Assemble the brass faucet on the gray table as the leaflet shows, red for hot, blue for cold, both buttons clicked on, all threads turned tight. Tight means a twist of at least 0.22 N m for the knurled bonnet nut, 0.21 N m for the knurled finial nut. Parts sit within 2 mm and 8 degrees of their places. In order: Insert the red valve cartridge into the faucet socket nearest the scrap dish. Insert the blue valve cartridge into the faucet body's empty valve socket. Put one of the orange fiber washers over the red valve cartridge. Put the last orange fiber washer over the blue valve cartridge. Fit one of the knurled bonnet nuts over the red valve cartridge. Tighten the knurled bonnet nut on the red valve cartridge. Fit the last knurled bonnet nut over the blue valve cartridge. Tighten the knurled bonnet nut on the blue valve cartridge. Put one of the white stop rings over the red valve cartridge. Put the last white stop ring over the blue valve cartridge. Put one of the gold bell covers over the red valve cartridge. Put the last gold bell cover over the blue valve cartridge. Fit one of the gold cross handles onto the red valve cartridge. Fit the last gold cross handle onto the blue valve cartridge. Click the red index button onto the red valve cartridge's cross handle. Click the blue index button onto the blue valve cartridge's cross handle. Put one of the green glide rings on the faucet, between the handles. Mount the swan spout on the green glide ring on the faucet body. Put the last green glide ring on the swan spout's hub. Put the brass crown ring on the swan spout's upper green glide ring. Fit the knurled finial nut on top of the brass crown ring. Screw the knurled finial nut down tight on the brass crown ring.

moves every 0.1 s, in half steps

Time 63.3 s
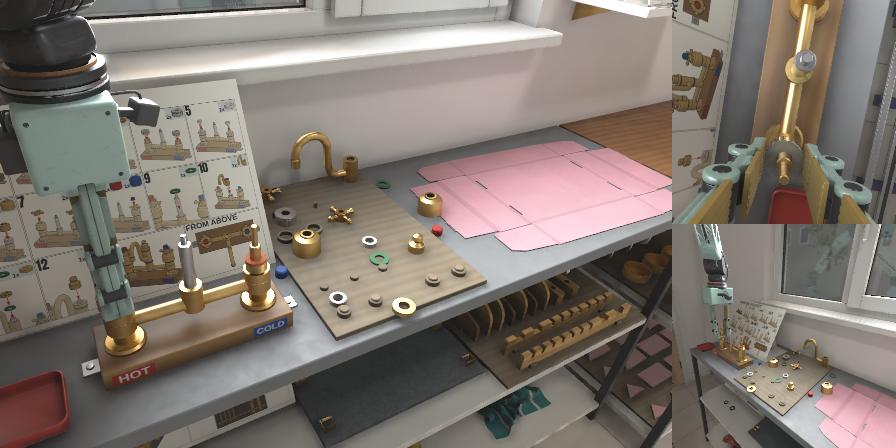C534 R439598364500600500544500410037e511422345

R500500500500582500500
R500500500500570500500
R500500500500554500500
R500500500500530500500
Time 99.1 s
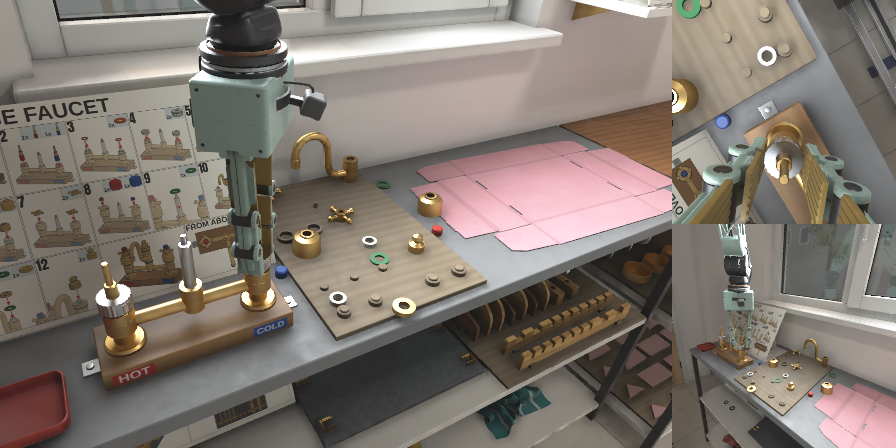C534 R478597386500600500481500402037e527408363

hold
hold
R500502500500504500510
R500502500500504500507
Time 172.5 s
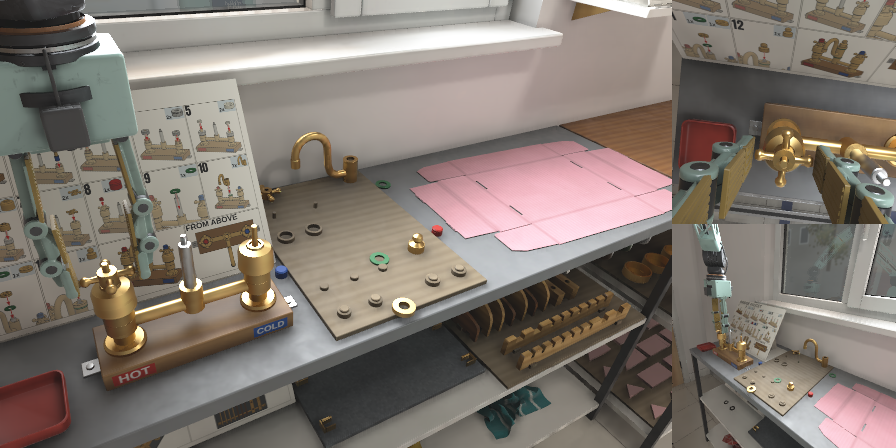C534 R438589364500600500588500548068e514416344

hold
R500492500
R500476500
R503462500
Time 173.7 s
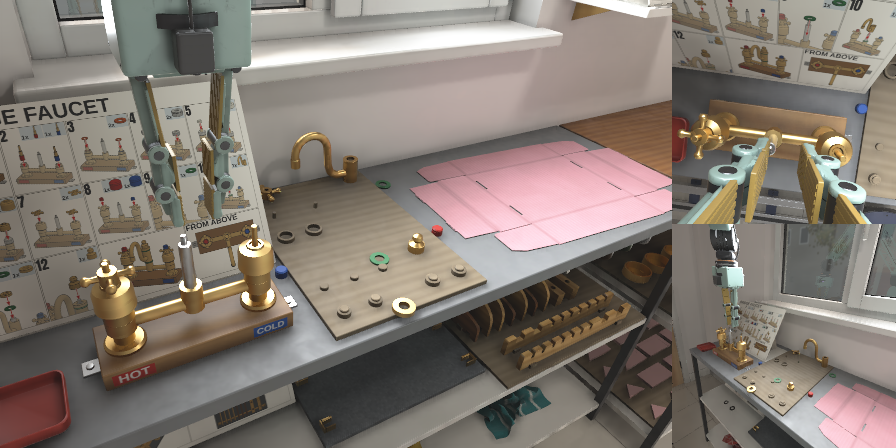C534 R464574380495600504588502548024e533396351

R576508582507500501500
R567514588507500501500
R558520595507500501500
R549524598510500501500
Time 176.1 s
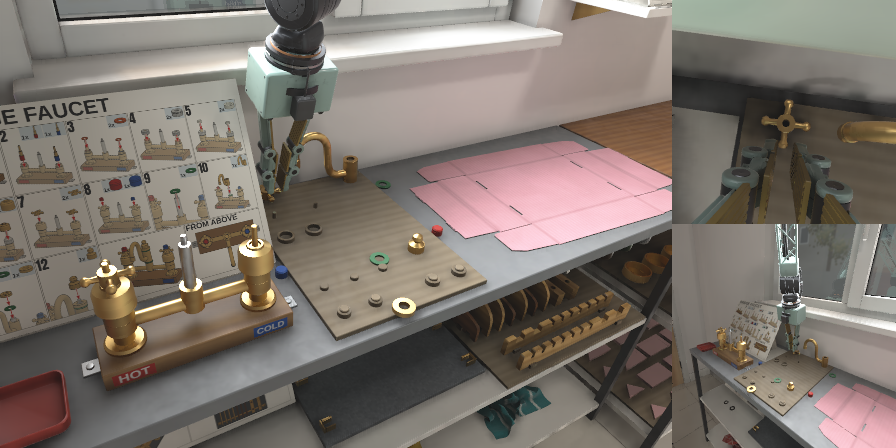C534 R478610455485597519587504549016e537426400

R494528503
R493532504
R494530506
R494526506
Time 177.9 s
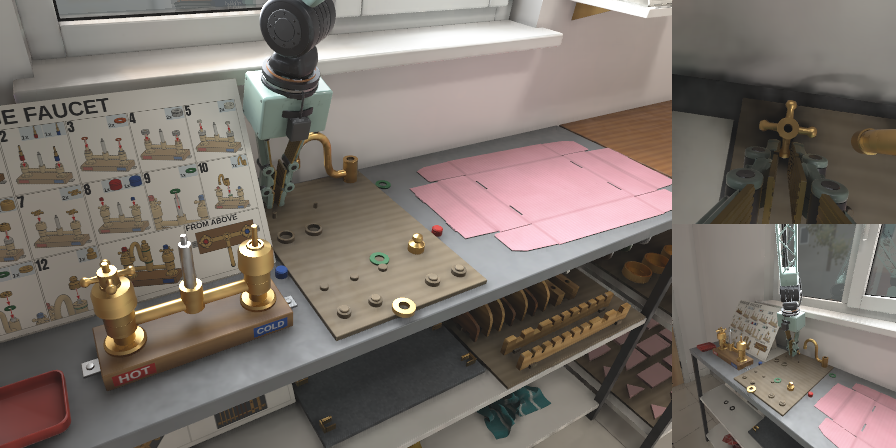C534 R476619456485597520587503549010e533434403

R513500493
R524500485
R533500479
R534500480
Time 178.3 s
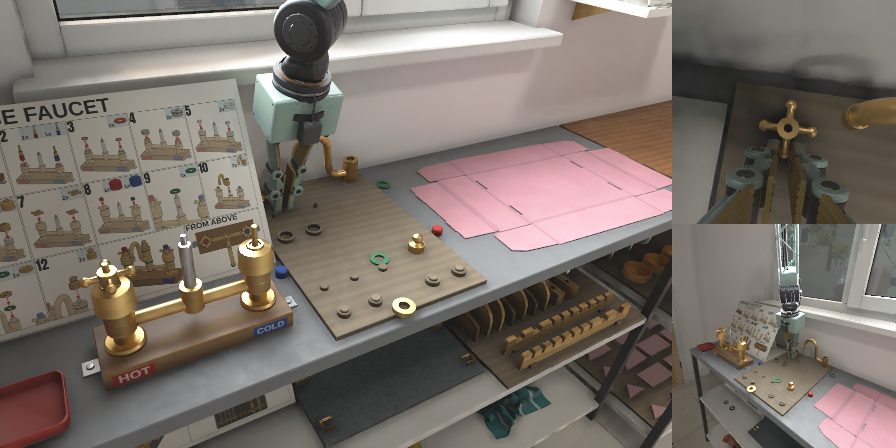C534 R481619453485597520587504549010e534431403

R533500482
R528500483
R516500490
R504500496
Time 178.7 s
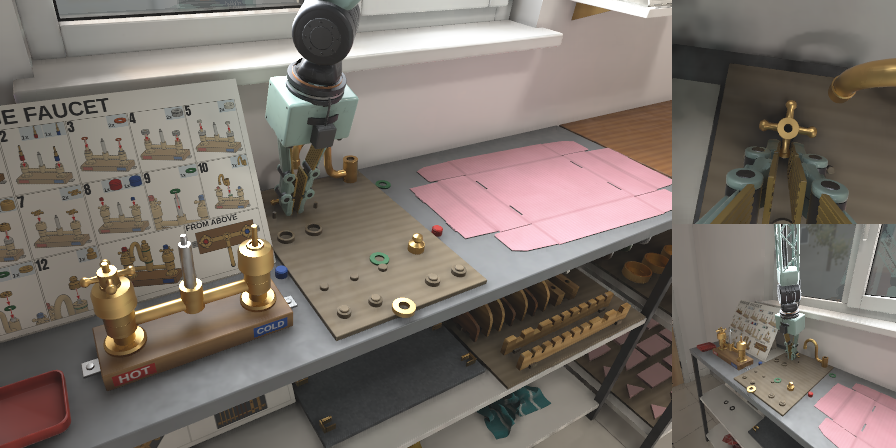C534 R486618451485597520587504549010e536429403

hold
hold
R500500500500500500510
R500500500500500500508
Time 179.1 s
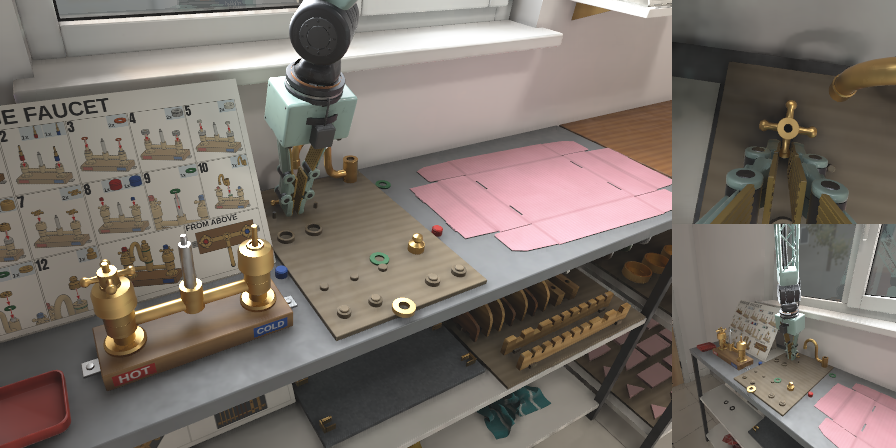C534 R486619451485597519587503549010e536429402

hold
hold
R500498500
R501488499
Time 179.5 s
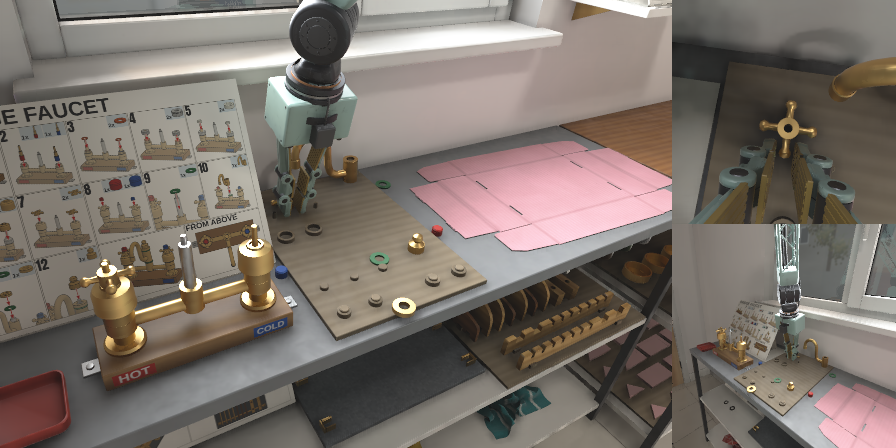C534 R486618451485597520587503549018e536429402

R503478497501500499500
R503472500
R499474504500502497540
R493478513501502496540
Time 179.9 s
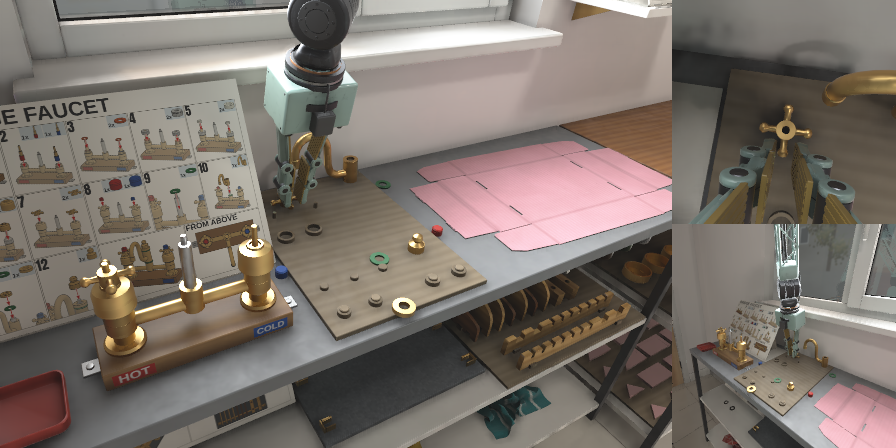C534 R486613451487597520588502548018e537425401

R489484517501502496540
R486494523501502499540
R487500521501500499533
R491500511
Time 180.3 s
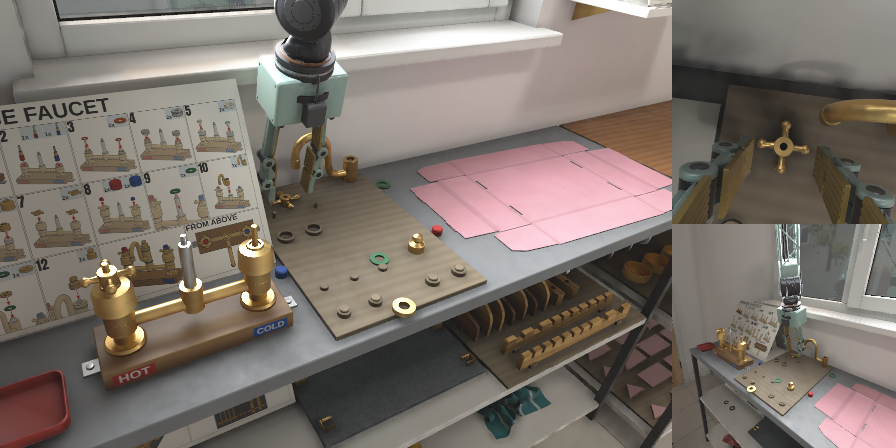C534 R483612455489597521588500548068e537426401

R496498504
hold
hold
R497510503
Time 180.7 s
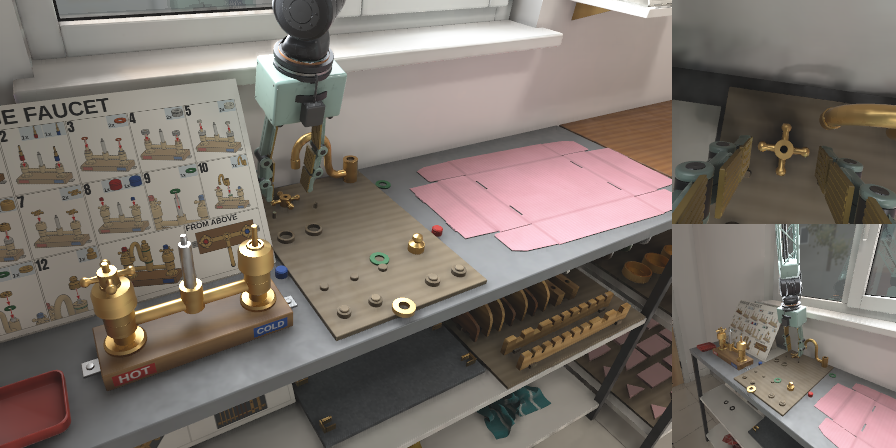C534 R483611455488597521588500548068e537426401

R497520506
R496528507
R497528506
R497522506
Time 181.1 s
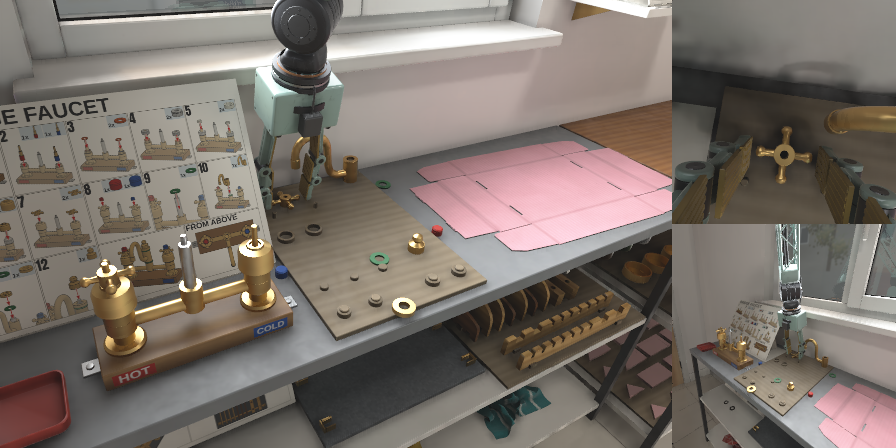C534 R482617456489597521588500548068e535430402

R499516504
hold
R500502500
hold
R500500500500500500484
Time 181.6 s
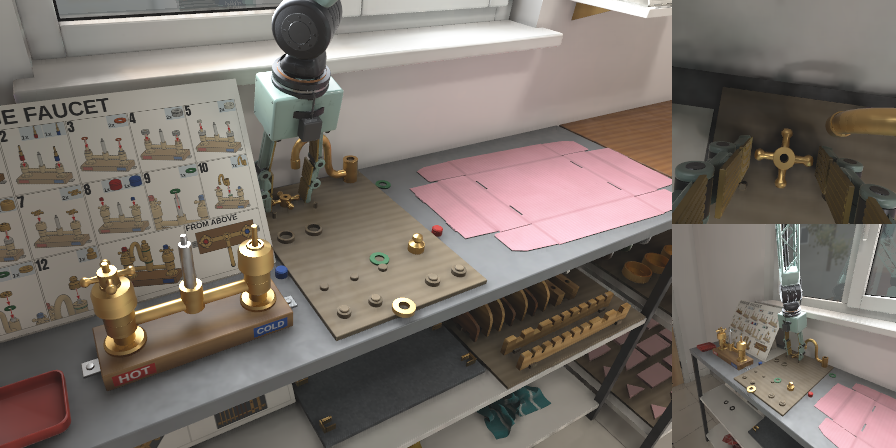C534 R482618457488597522588500548068e534432403

hold
hold
R500502500
hold
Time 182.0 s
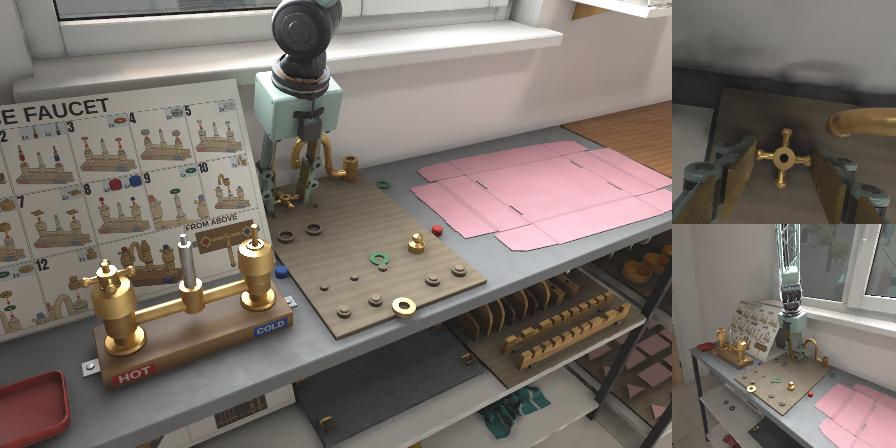C534 R482618457488597522588500548058e534432403

hold
R500502500500500500492
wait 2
R500486500
R501472499
R507462490
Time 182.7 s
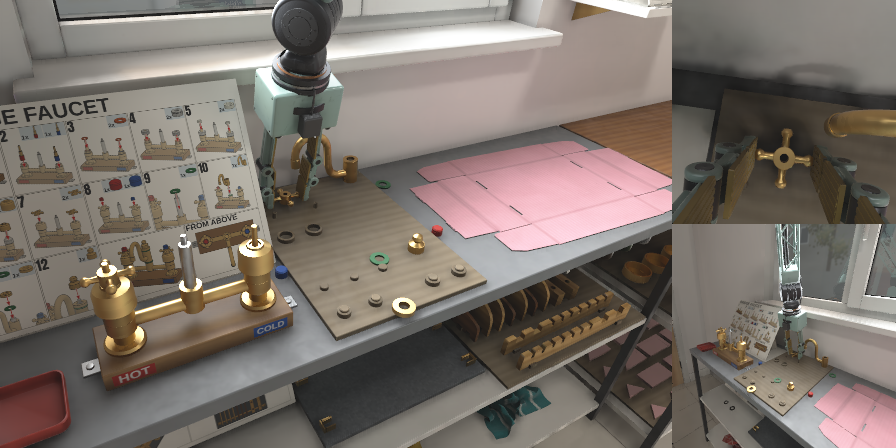C534 R482616457488597522588500548058e535430402

R513464479
R523462455
R533454434
R537448418
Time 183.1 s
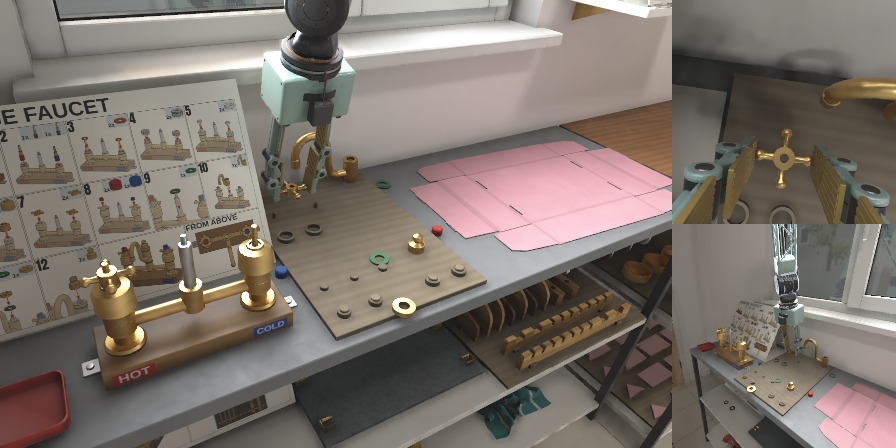C534 R487607448487597522588501548058e538420397

R540448413
R540450407
R536450403
R529452401
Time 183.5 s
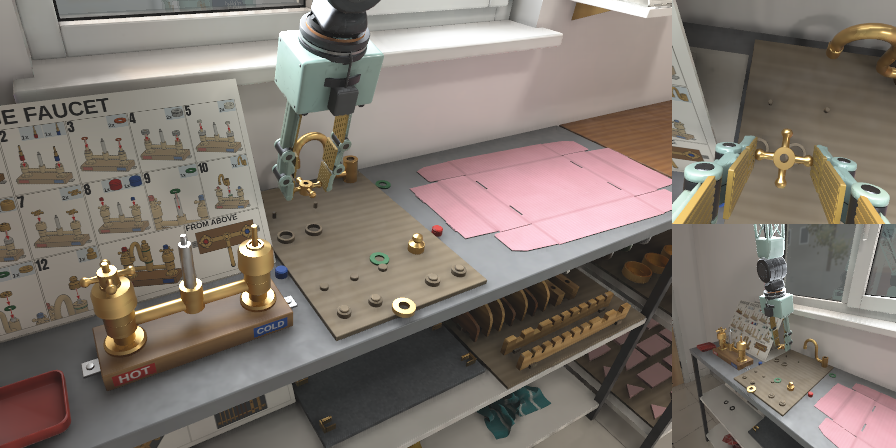C534 R494595430487597522588501548058e542405384

R526454398
R519454397
R509454398
R495454398
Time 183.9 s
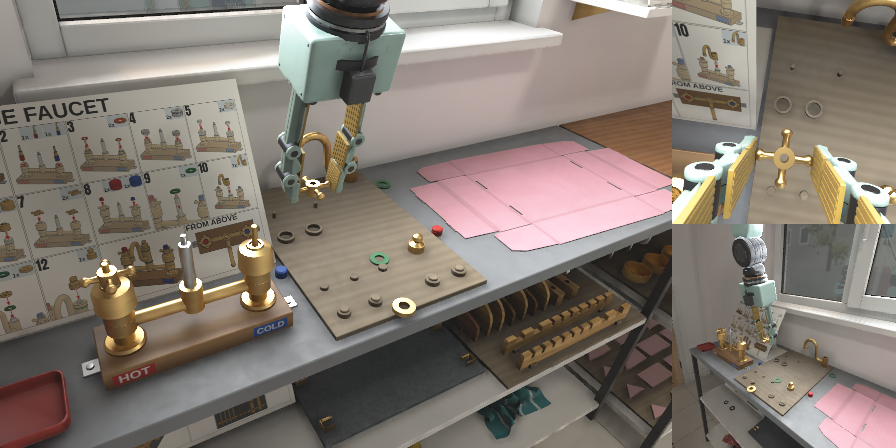C534 R496584409487597523588500548058e545392368

R479456402
R462460408
R445466419
R435480440
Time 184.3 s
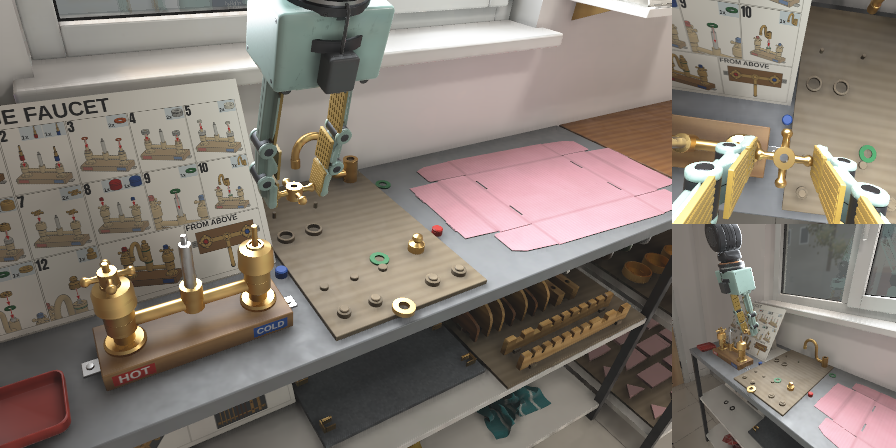C534 R489574391488597523588499548058e545386352

R435492460
R451508479
R472518491
R487524499
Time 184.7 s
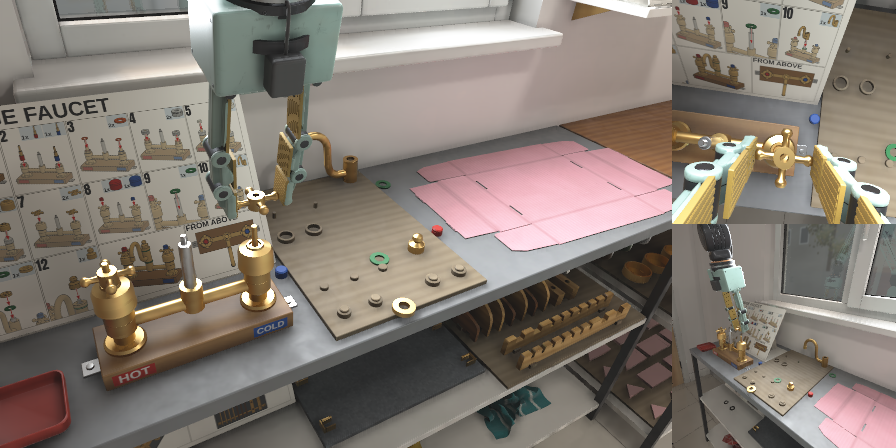C534 R479575385490597522588499548058e540389348

R496524501
R500514500
R500504500
hold
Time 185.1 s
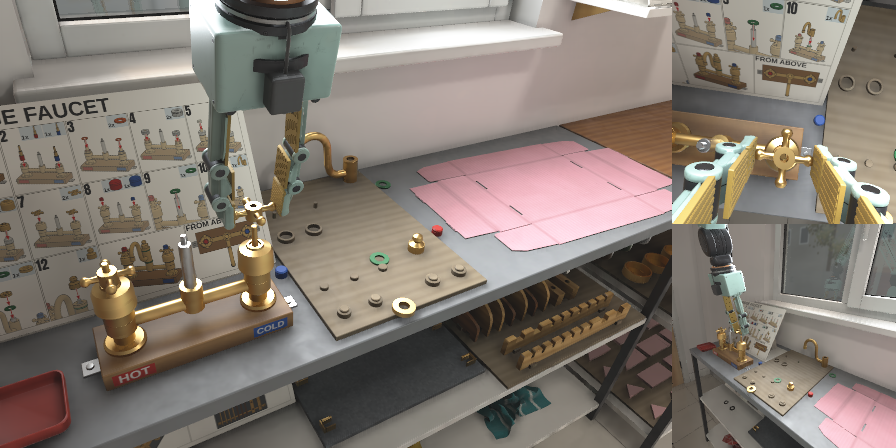C534 R479578385488597521588500548058e538391349

hold
R500510500
R500518500500502500500
R500522500
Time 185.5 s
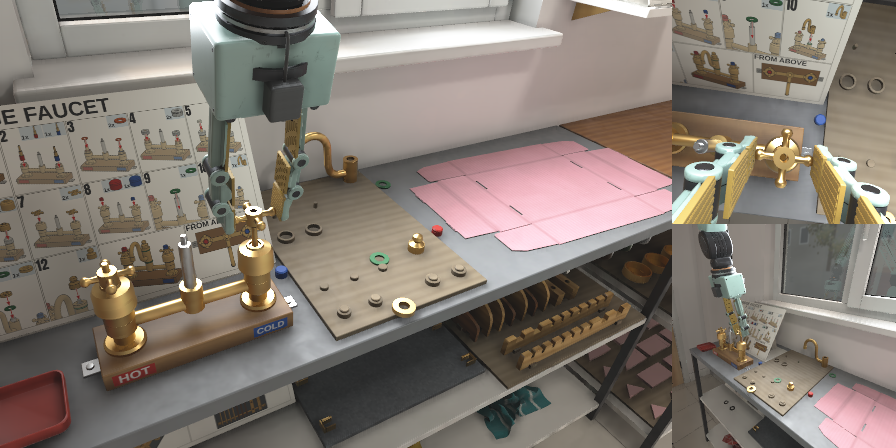C534 R479581385489597521588500547058e537392349

R501518499
R500522500
R500528500
R500530500
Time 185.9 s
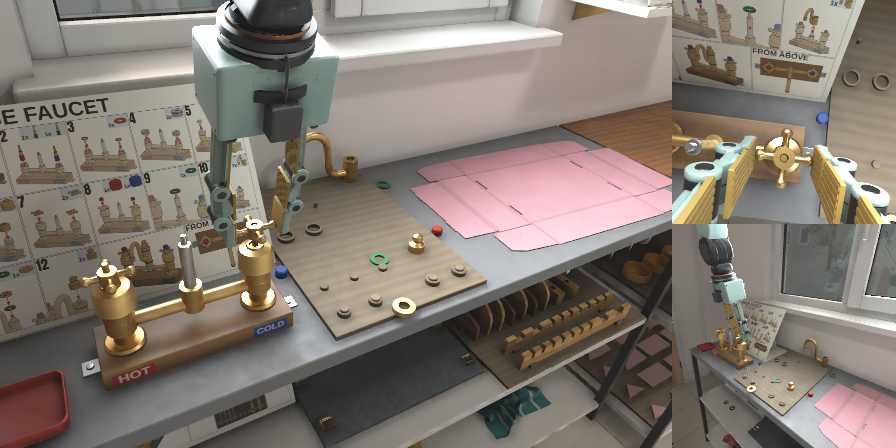C534 R479586385489597521588500547058e534396350

R500524500
R500514500
hold
hold
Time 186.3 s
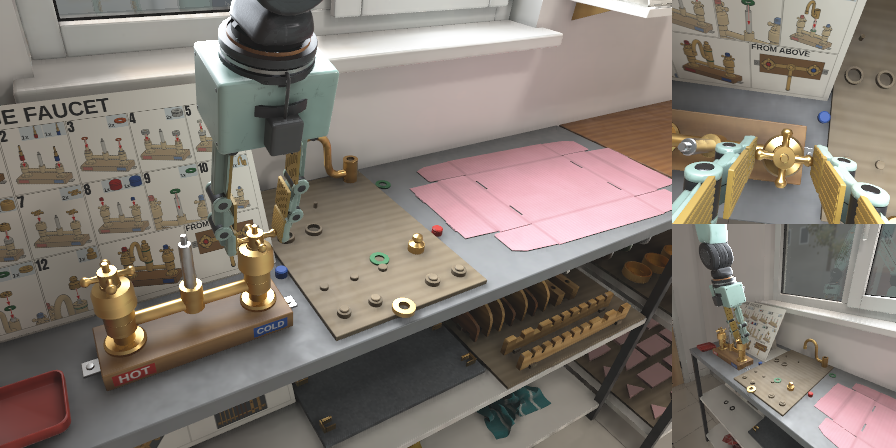C534 R479589385489597522588500547058e531398351

hold
R500500500500500500510
R500500500500500500506
hold
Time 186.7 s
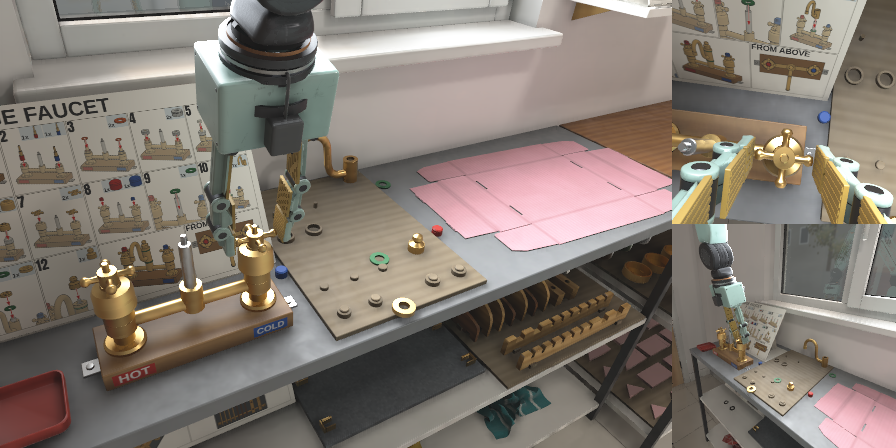C534 R479589385489597522588500547068e531398351

hold
R500492500
R500476500
R501462501
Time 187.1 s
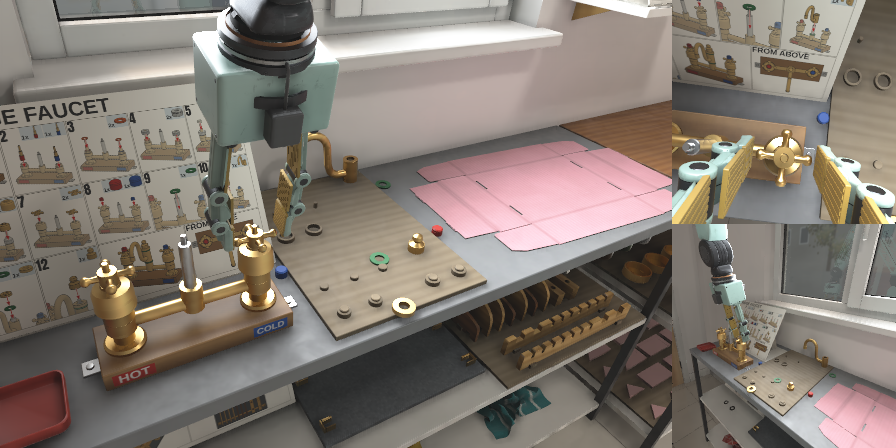C534 R478586385488597522588500547064e533397351

R504456501
R517460511500498497500
R534470526500494497500
R555486541499488496465
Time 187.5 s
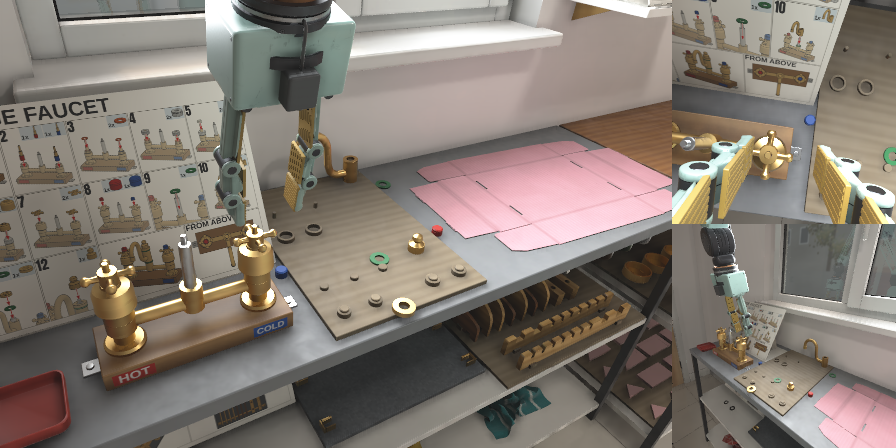C534 R484578388489597521587499550064e540390351

R570502554499478493500
R575510556499468490500
R572516553497464489500
R568518548497466489500
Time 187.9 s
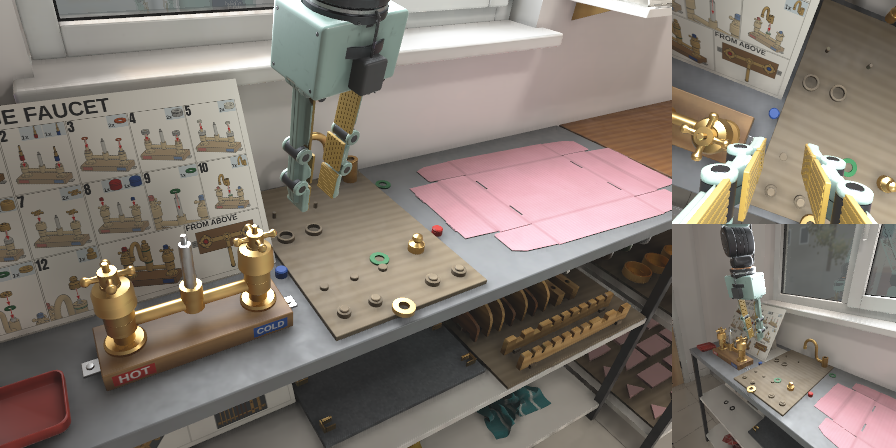C534 R499580400490598517572495569033e547388362

R563520547497466489500
R563520547497464489500
R565520548497464489500
R565522548499462490500
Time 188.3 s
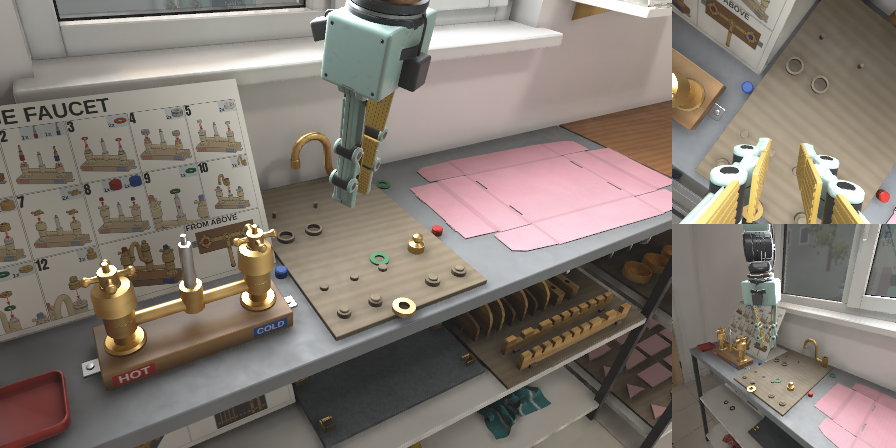C534 R512585410493599513552493585029e552390374

R563522547497462492500
R561524547497464492500
R562524548496464490500
R562526548497462492500
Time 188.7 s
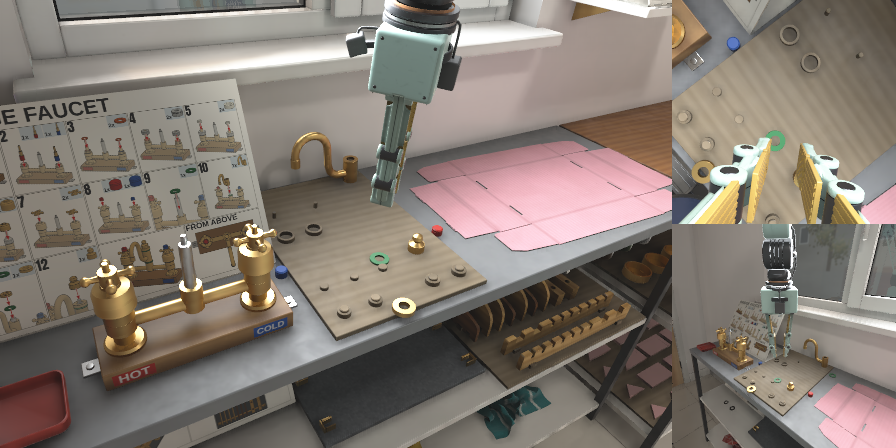C534 R525590420495600508527494596029e557394386

R562524548496462493500
R563526547496462493500
R562528546496462493500
R565530546497462494500
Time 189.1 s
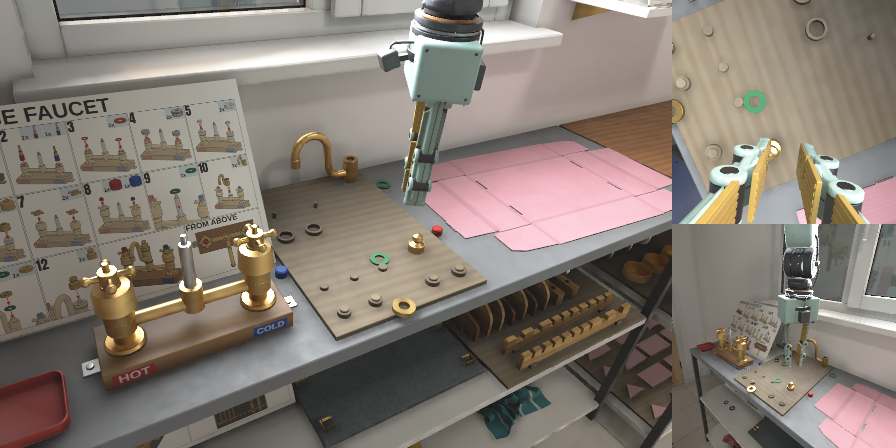C534 R538596430497600503498497600029e563398399

R568532548497464494500
R568538551496468496500
R562540548497476497500
R554538540500486497500
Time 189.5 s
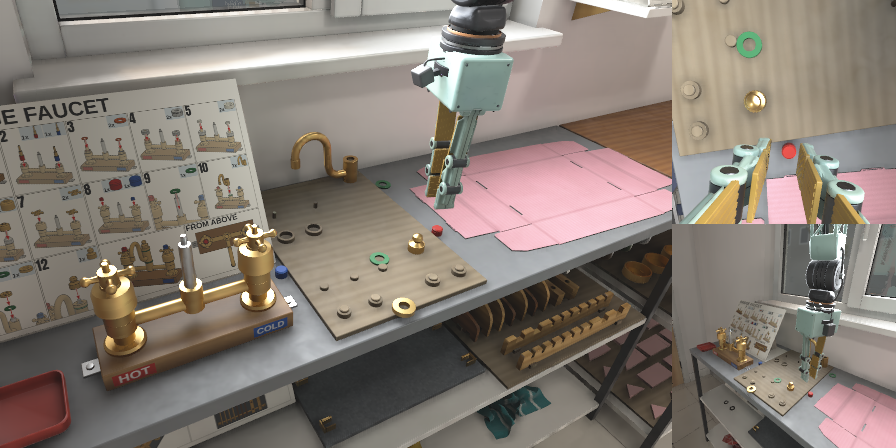C534 R552604440499600499478500597029e571405413

R535536524
R517532511
R506530503
R500522500
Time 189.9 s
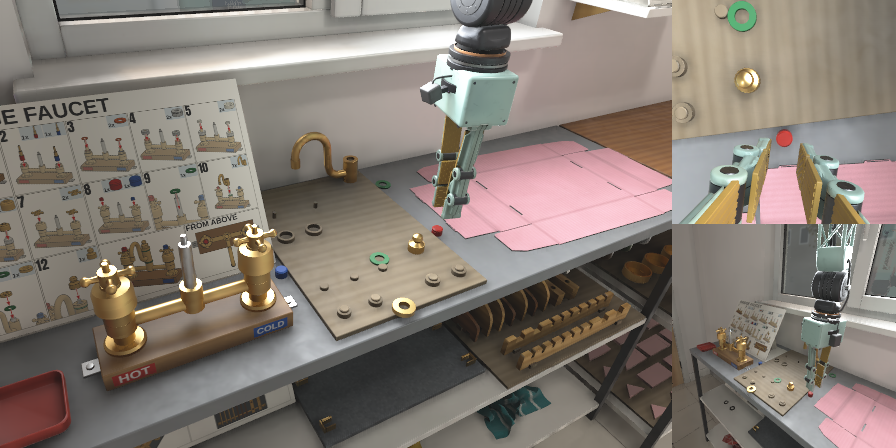C534 R555611442499600500477500597029e572411419

hold
R500502500
hold
R500500500500498500500
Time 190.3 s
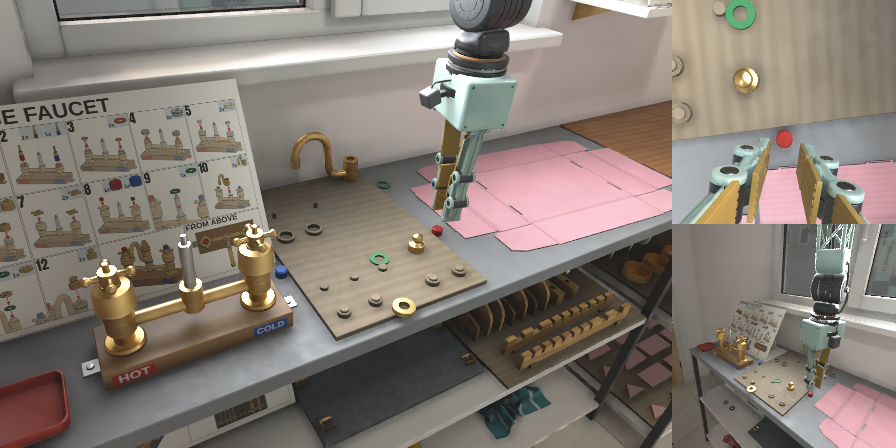C534 R555611442500600500477500597029e571412419

hold
hold
hold
R500508500
R500518500
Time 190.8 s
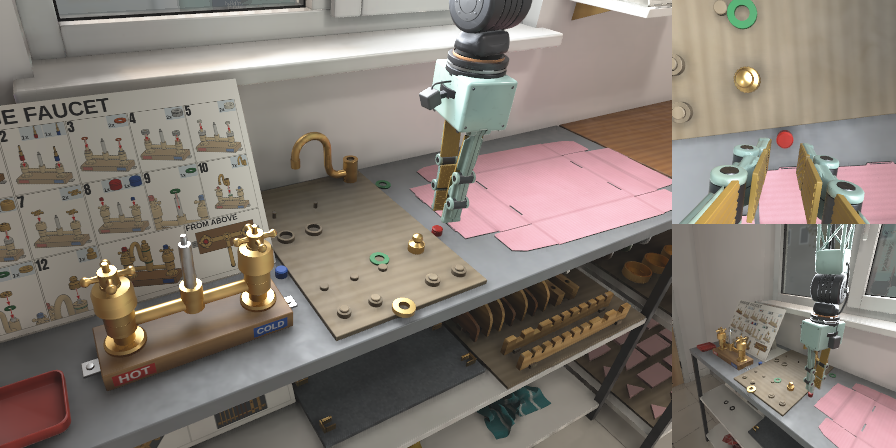C534 R555612442500600500476500597029e571412420

R497530500
R497532500
R499530499
R501526499
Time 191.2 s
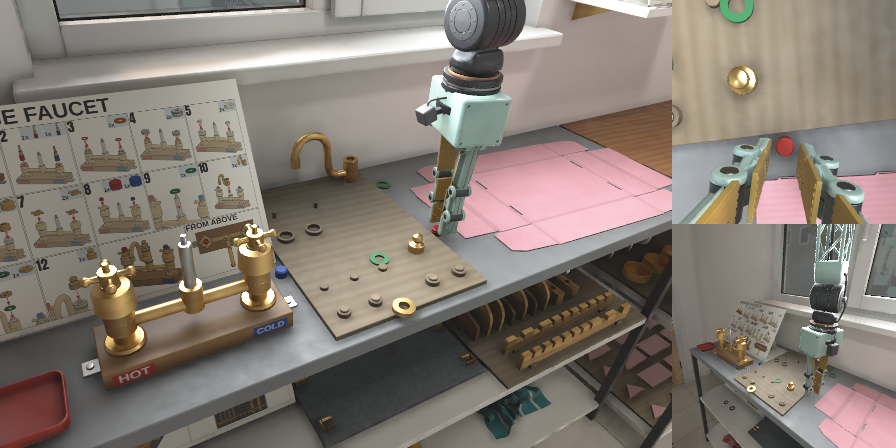C534 R555619442500600500476500597029e568418423

R500520500
R500514500
hold
hold
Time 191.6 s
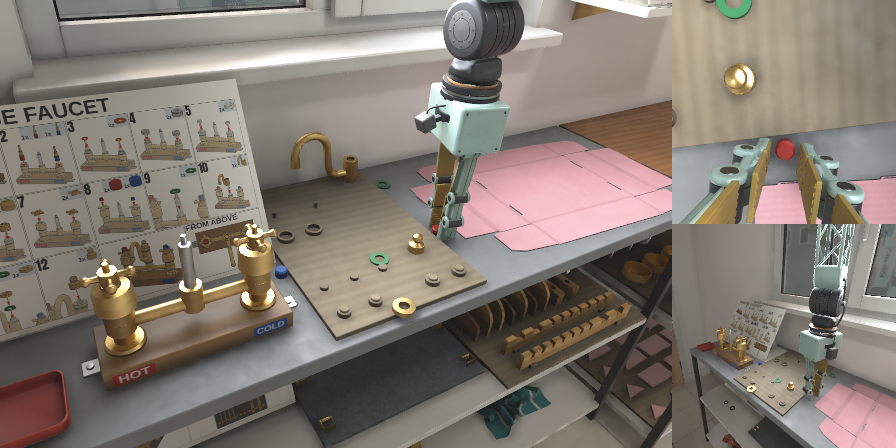C534 R555621442500600500476500597029e567421424

R500500500500500500482
hold
hold
hold
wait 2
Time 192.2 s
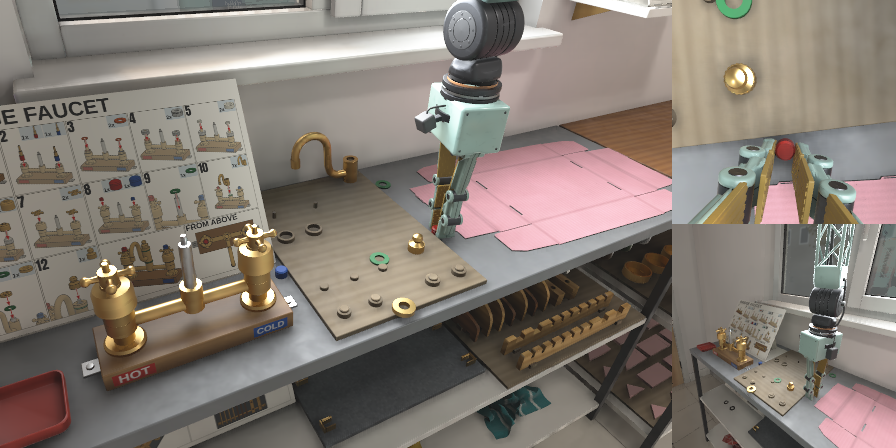C534 R555621442500600500476500597019e567421424

hold
hold
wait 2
R500484500
R497466497
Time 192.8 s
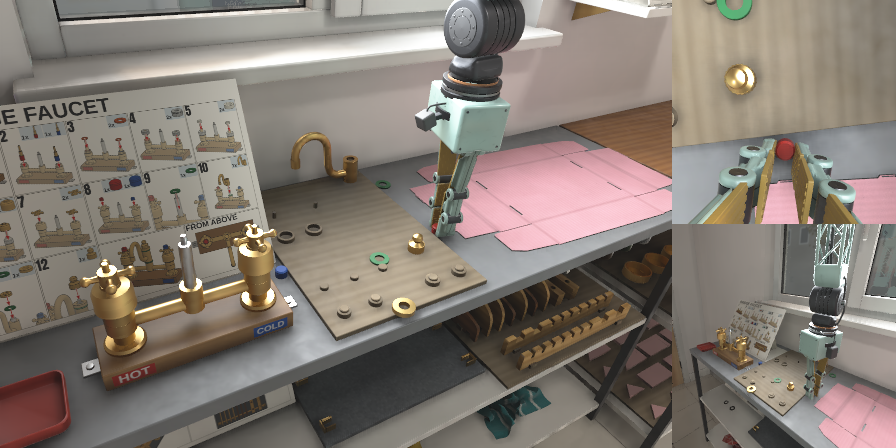C534 R555619442500600500476500597018e568420424

R483450489
R463448477
R442446462
R427444452
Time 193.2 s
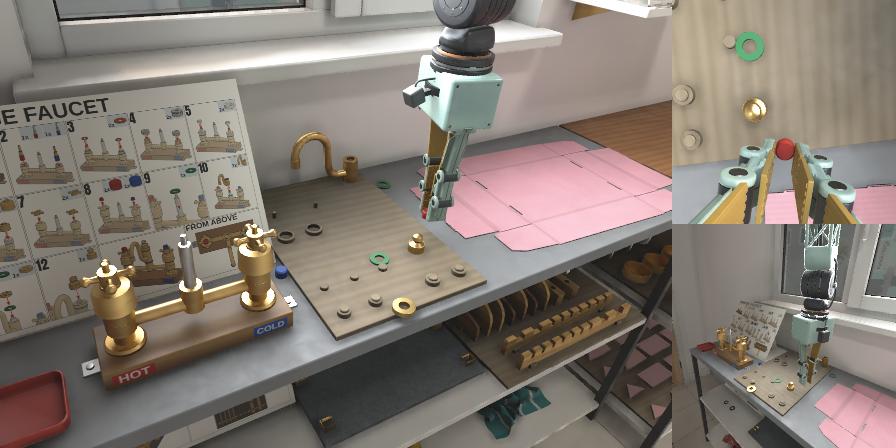C534 R546608436500600501476499597018e566410414

R418448446
R415452443
R414456442
R411458442
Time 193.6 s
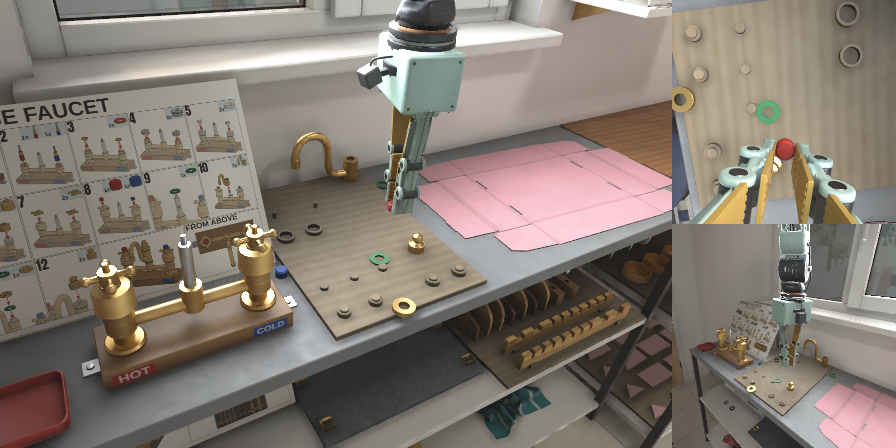C534 R529598424501600501476499597018e557402398

R411460442
R411460442
R411462442
R411464439
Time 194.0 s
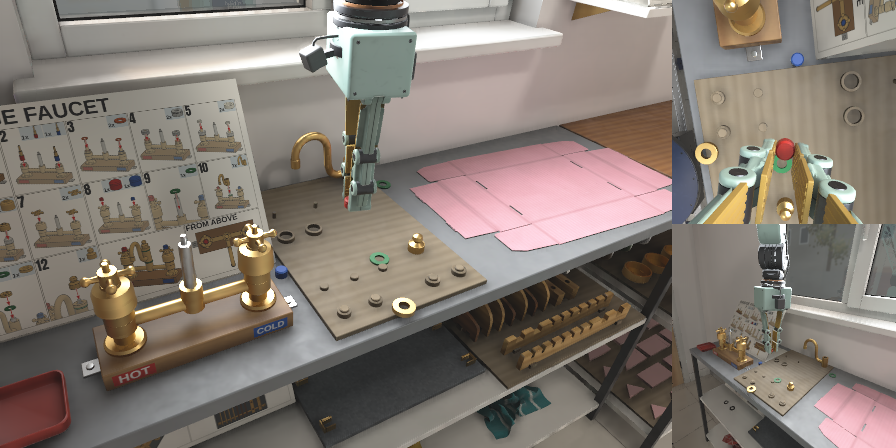C534 R510589412501600501476499597018e549398383

R411466439
R411466442
R408466442
R410468440
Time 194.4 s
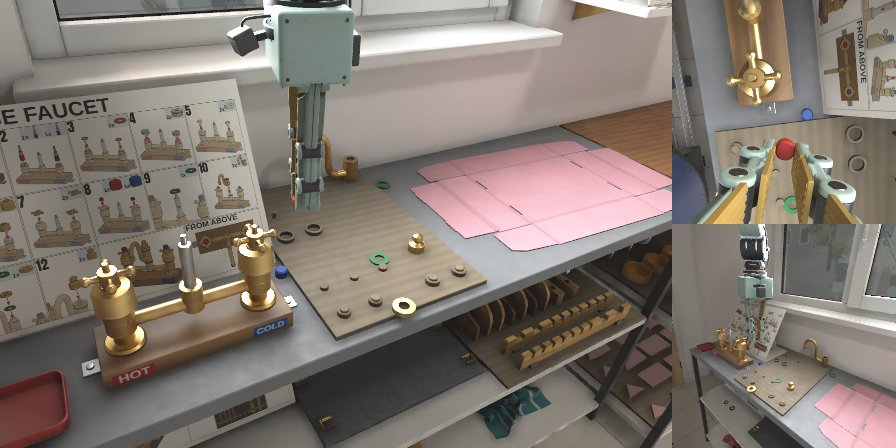C534 R491582399501600501476499597018e543395370

R411470439
R410472440
R410474440
R408474439
